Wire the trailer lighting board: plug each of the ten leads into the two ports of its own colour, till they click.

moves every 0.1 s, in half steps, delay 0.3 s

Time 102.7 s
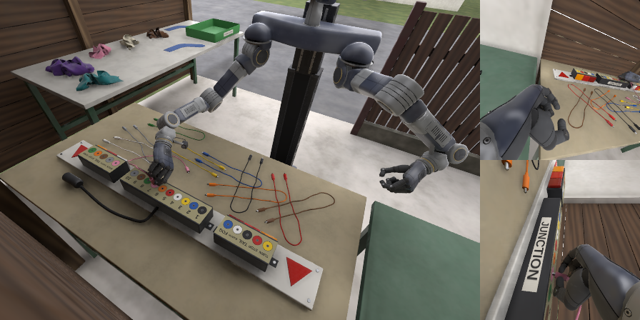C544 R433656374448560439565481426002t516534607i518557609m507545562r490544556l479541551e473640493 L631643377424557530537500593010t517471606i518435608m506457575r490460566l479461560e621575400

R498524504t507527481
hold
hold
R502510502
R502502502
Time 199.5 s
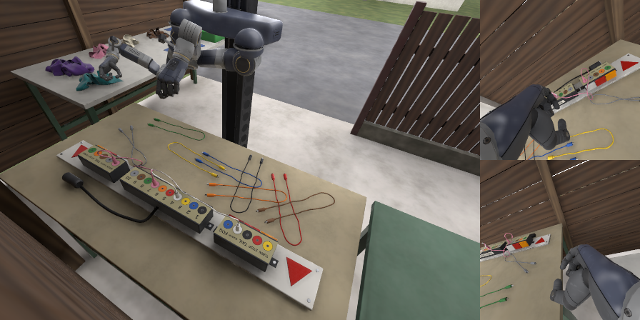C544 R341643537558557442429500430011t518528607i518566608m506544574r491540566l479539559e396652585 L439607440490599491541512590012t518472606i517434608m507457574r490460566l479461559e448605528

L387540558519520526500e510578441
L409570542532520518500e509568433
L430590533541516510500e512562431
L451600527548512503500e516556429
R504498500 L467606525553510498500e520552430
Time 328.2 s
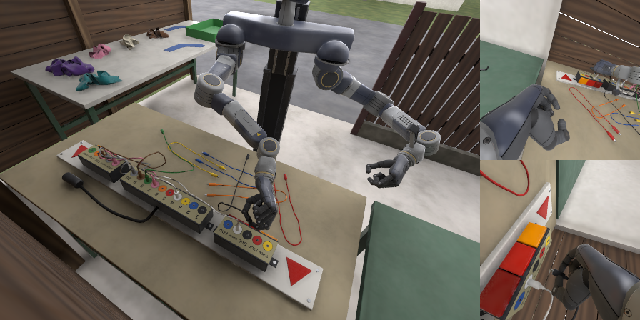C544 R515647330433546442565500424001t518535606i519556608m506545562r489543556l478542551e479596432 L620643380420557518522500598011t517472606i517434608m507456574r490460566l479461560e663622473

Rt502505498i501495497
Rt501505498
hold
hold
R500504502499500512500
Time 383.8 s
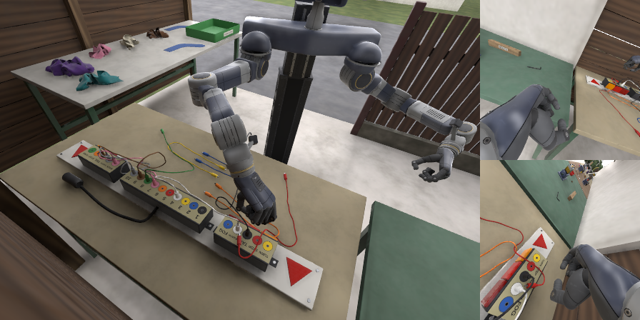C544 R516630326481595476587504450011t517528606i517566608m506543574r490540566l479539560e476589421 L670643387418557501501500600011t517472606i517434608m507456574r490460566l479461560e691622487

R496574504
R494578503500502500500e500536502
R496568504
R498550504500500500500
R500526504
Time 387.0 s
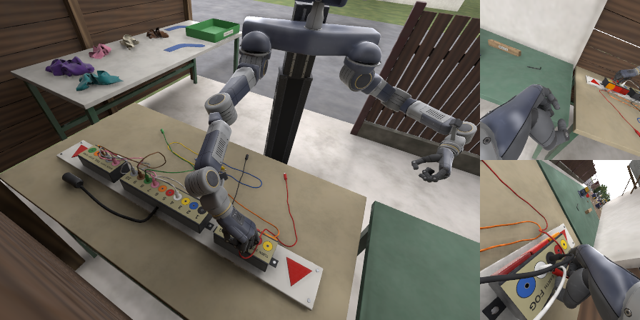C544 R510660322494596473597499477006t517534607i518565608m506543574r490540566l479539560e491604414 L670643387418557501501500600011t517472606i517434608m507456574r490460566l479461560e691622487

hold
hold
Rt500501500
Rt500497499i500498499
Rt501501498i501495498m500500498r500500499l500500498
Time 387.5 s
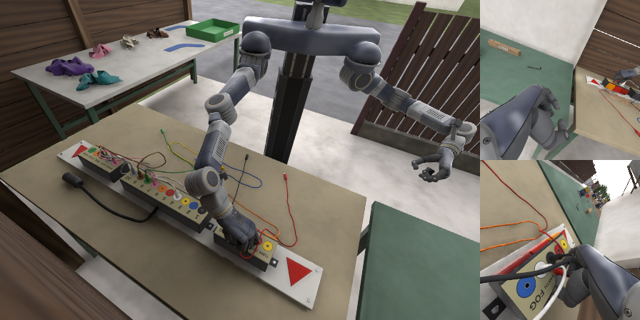C544 R509660322494596473597499477003t517536607i518565608m506543574r490540566l479539560e491604414 L670643387418557501501500600011t517472606i517434608m507456574r490460566l479461560e691622487

Rt501506496i502491496m500500497r500500497l501500497
Rt501510495i502490496m500500497
R500498504t500505498i500495499m500500497r500500497l501501497
Rm500500497r500500497
Rt500502500i500496499m500500497r500500497l500500498
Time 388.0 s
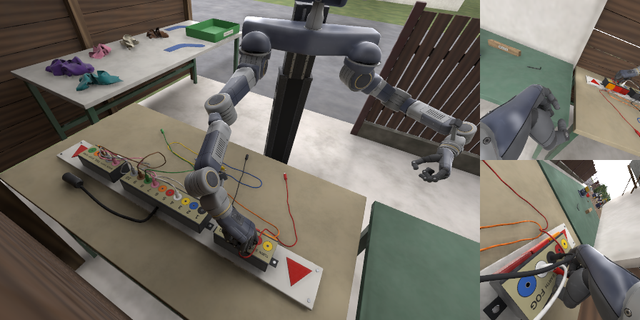C544 R509661322494596473597500477000t518537604i519561606m506543572r490540564l479539557e491604414 L670643387418557501501500600011t517472606i517434608m507456574r490460566l479461560e691622487

Rt500501500i500497499m500500497r500500497l500500498
Rm500500497l500500498
Rt500503499i500496499m500500497r500501497l500501498
Rl500501498
R500486504m500501498
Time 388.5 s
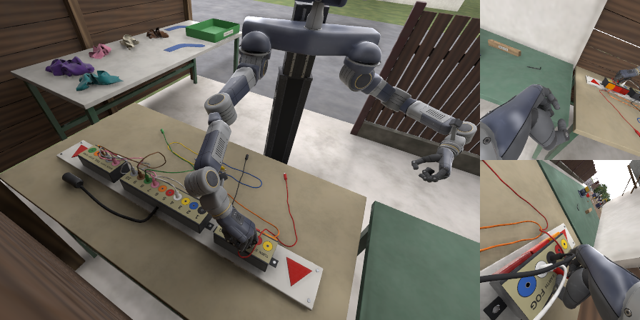C544 R509661322494596473597500477000t518537605i518561607m507543567r491540559l479540554e491604414 L670643387418557501501500600011t517472606i517434608m507456574r490460566l479461560e691622487

R500464504t501504498i501496498r499501499l500501499
R502436504i501495497m500501499
R507414507t500504499i501496498m500501499r499501499e479458506
R523412515500504500500r500502499e469462511
R548428525500510500500
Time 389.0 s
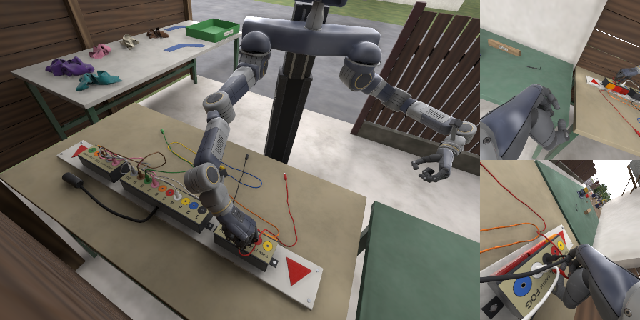C544 R509656322494596473597500477000t518537605i518561607m507544563r490541557l478541551e489603415 L670643387418557501501500600011t517472606i517434608m507456574r490460566l479461560e691622487

R566452537500516500500
R575480550500520500500
R570506564500522500500i501495497e454502533
R556528576500524498500e452500537
R539542583500526498500t501505498i501494497
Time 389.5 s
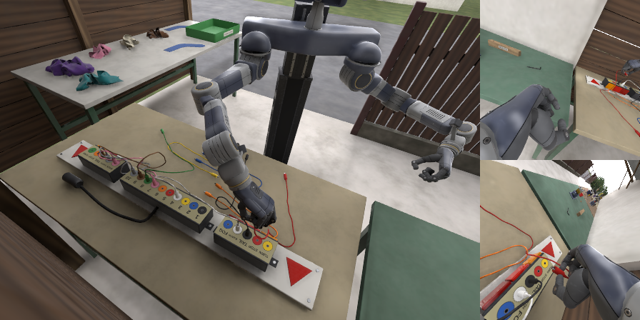C544 R521638328491596474595501468001t518537606i518561607m506545563r490543556l478542551e479596419 L670643387418557501501500600011t517472606i517434608m507456574r490460566l479461560e691622487

R529550586500526498500t501507497i501493497
R525554585500524498500t501508496i501492496
R523556583502524498500t501509496i502491495
R520562577502524498500t501509495i502490494e484510520
R517572568500522498500
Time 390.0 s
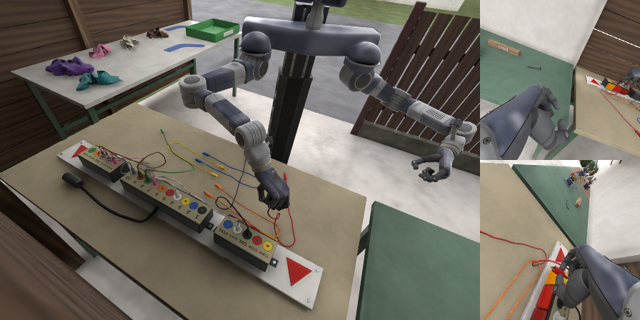C544 R533648349485596476585500447000t518538606i518560607m506545563r490543556l478542551e466597430 L670643387418557501501500600011t517472606i517434608m507456574r490460566l479461560e691622487

R512578554500518500500
R506582535500512500500
R504576519500508500500t501507497i502491495
R501560506t500504499i501494497e510536503
R500538502t500502499i501495497
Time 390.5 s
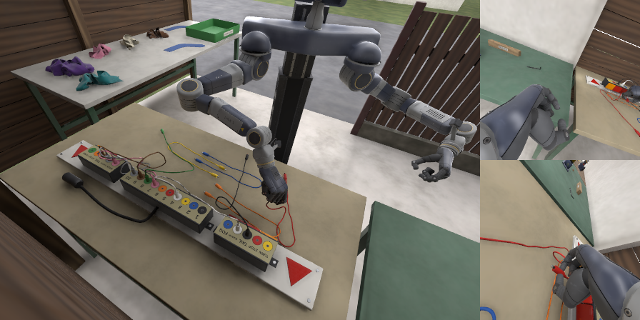C544 R537667367481596480573500432000t518538605i518560607m506545563r490543556l478542551e462603436 L670643387418557501501500600011t517472606i517434608m507456574r490460566l479461560e691622487

R498516502t500503498i501496498
hold
hold
hold
Rm500500501
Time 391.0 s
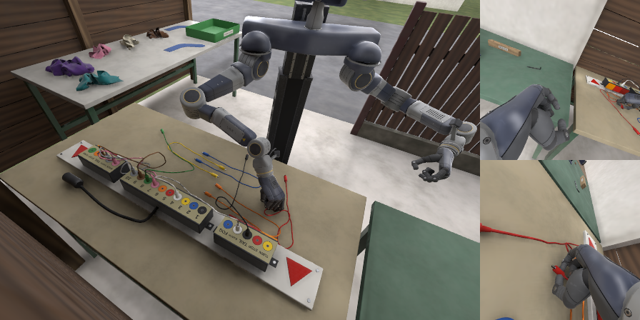C544 R538679368481596480572500430001t518537606i518560607m506545563r490543556l478542551e464612437 L670643387418557501501500600011t517472606i517434608m507456574r490460566l479461560e691622487

Rt500499500i500500499m500499504r500500503l501499503
Rt499493502i499503500m500498508r500496505
Rt499492501i499505500m500500506r500497508l501498507
Rt499492501i499504501m500500506r500499506
Rm500500505r500500504
R498496502504500496500t500499500r500500502l500500502
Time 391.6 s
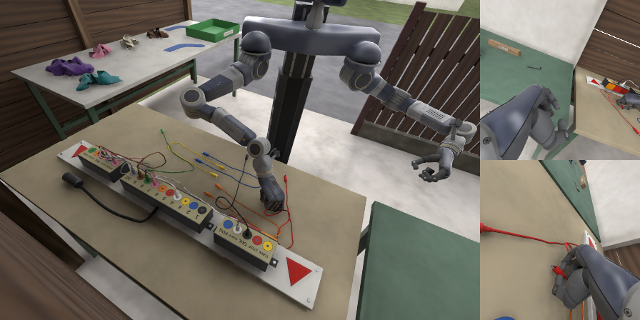C544 R538679368481596480572500430003t518535606i518562607m506544567r490542559l479541553e464612437 L670643387418557501501500600011t517472606i517434608m507456574r490460566l479461560e691622487

R496488500511500489500
R494484499520500480500
R494480501527500473500
R492480501532500467500
R492482503534500465500
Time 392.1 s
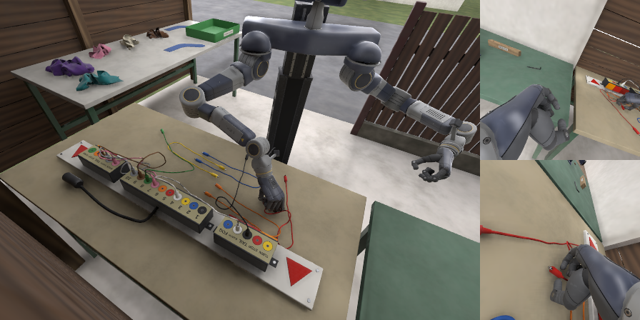C544 R538678368484597484572500430012t517528607i517565608m507543574r490540566l479539559e463611437 L670643387418557501501500600011t517472606i517434608m507456574r490460566l479461560e691622487

R491484507536500464500
R493484509536500466500
R495486510532500469500
R495488510525500475500
R495490510516500482500
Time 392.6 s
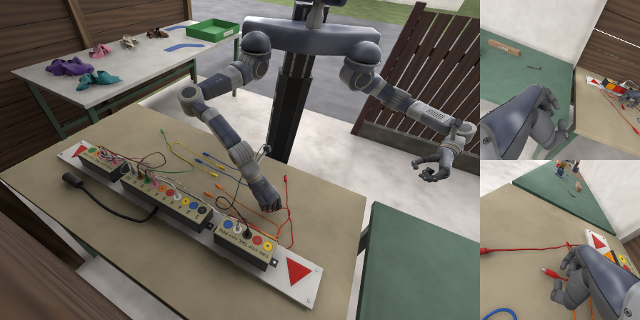C544 R537673369513598514572500430011t517528607i517565608m507543574r490540566l479539560e462612439 L670643387418557501501500600011t517472606i517434608m507456574r490460566l479461560e691622487

R497494506507500491500
R500498504502500498500
hold
hold
hold
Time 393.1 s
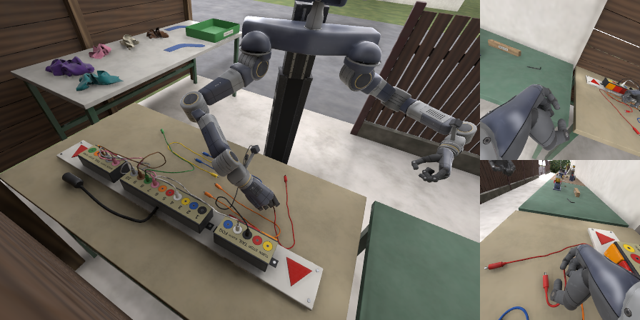C544 R536670372532589532572499430011t517528607i517566608m507543574r490540566l479539560e464618440 L669643387418557501501500600011t517472606i517434608m507456574r490460566l479461560e691622487

R497498510500516500500e484492516
R498494520500532500500
R499494526500544500500
R499494526500552500500
R499496524500554500500
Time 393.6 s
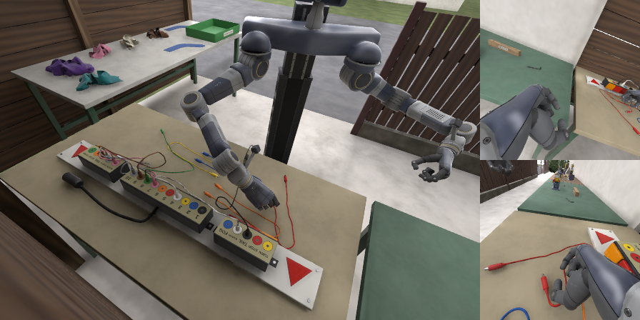C544 R536670372533589531569500427011t517528607i517566608m507543574r490540566l479539560e463617442 L670643387418557501501500600011t517472606i517434608m507456574r490460566l479461560e691622487

R501498524500552500500e478482532
R503500525500552500500e488512535
R503502525500552498500e502546538
R502504522500548498500
R500504520500542500500
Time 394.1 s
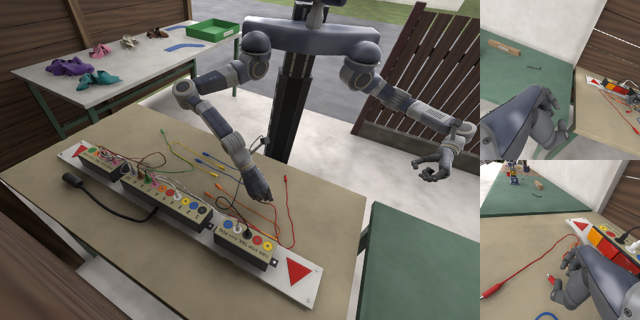C544 R537669378543589513529500404011t517528607i517566608m507543574r490540566l479539560e454612453 L669643387418557501501500600011t517472606i517434608m507456574r490460566l479461560e691622487

R498502514500530502500
R499500506500514500500
hold
R498500502
hold
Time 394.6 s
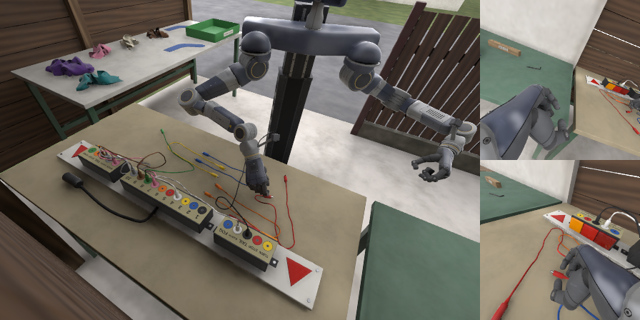C544 R538670383545589495490500401011t517528607i517566608m507543574r490540566l479539560e457627463 L669643387418557501501500600011t517472606i517434608m507456574r490460566l479461560e691622487

R498506496
R496518485500502500500
R496528481500504500500e509510491
R496534485e509512495
R497530494e508512501
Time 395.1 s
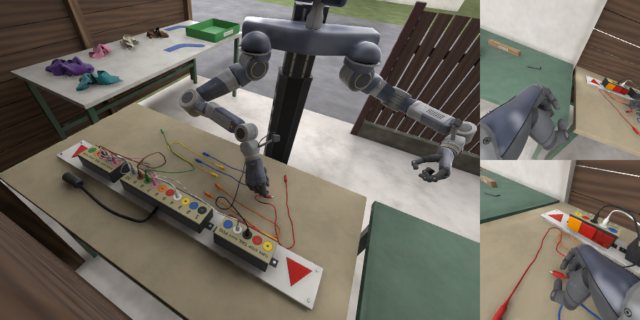C544 R537671382545589495488500401011t517528607i517566608m507543574r490540566l479539560e457628463 L669643387418557501501500600011t517472606i517434608m507456574r490460566l479461560e691622487

R498524500e508512503
R498514502e506508503
R498506502e502504500
Re502500498
hold
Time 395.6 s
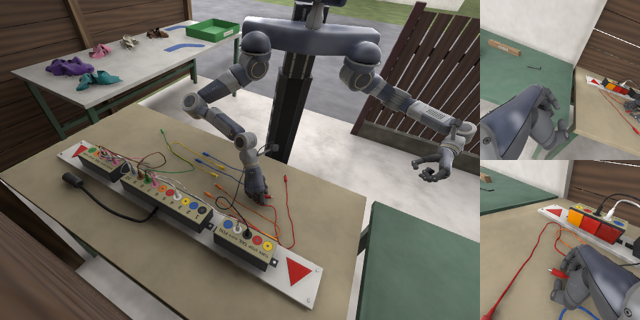C544 R537679379545589494487500401011t518528607i517565608m507543574r490540566l479539560e459631463 L669643387418557501501500600011t517472606i517434608m507456574r490460566l479461560e691622487

hold
Rt500505500i501495500
hold
Ri501495500
Ri500495500
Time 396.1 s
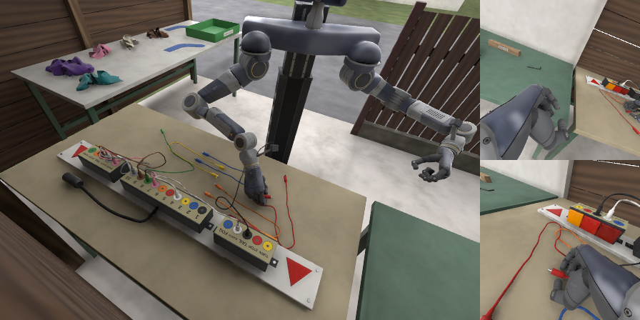C544 R537679379545589494487500401011t518529606i517565608m507543574r490540566l479539560e460631463 L670643387418557501501500600011t517472606i517434608m507456574r490460566l479461560e691622487

Ri500495500
Rt499502500i500498500
Rt500503498i501496498m500500499l500500499
Rt500508496i501492496m500500497r500500497l500500497
Rt501511494i502488494
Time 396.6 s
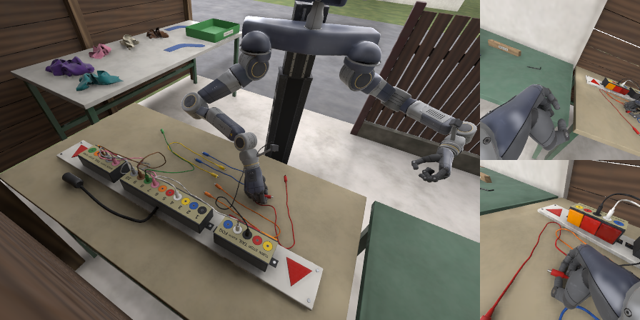C544 R537679379545589494487500401003t518533606i518558608m507543574r490540566l479539560e460631463 L670643387418557501501500600011t517472606i517434608m507456574r490460566l479461560e691622487

Rt501511495m500500497r500500497l501500497
Rm500500497r500500497
Rt501511495m500500497l501501498
Ri502489494m500500497r500500497l500500498
hold
